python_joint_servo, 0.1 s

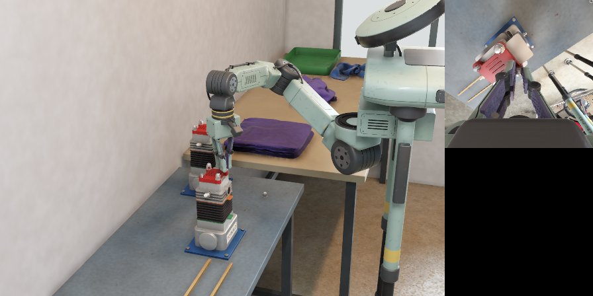R joints 44 115 -67 112 122 -100 120, 594 135 258, 0 -1 -100, -70 -72 1, 11. Torso joints 603. Base. Camera 188 1638 992, 24 -88 -40, -97 -25 -3
arm.servo_j([0.761, 2.004, -1.177, 1.953, 2.127, -1.745, 2.098])
arm.gripper.move(0.011)
torso.move(0.603)
base.move(0.000, 0.000, 0.000)

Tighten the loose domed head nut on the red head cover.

arm.servo_j([0.764, 2.016, -1.188, 1.948, 2.135, -1.731, 2.558])
arm.gripper.move(0.008)
